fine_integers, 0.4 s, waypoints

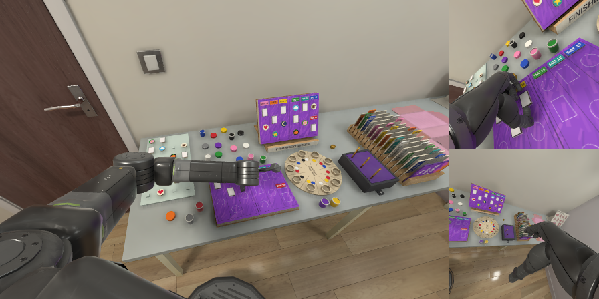R 365 -320 583, 0 0 -100, 100 0 0, 96, tips 15 -12 123, 21 106 124, 4 106 125, -13 107 122, -28 104 102. L 480 118 22, -1 -1 -100, -85 -53 2, 24, tips 17 -20 107, 16 -75 107, 6 -43 74, -9 -40 66, -21 -39 60. Base. Head 20 46. Camera 75 27 643, 64 24 -72, 35 -94 -1
36517,-32004,58274,22167,22230,10,9600,1495,-1203,12307,2111,10564,12424,395,10632,12533,-1254,10667,12163,-2815,10435,10223,48021,11833,2245,27394,-15126,-153,2395,1657,-1992,10681,1633,-7461,10735,646,-4314,7371,-948,-3989,6585,-2091,-3902,5961,0,0,0,3544,7952

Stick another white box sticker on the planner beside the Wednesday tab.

36525,-31981,58282,22165,22228,13,9600,1492,-1200,12307,2113,10562,12425,393,10631,12533,-1256,10666,12164,-2816,10434,10224,45988,10574,3116,26852,-14822,-686,2430,1650,-1984,10679,1628,-7396,10738,648,-4317,7321,-953,-3986,6583,-2153,-3906,5887,8,-6,-1,3540,7950
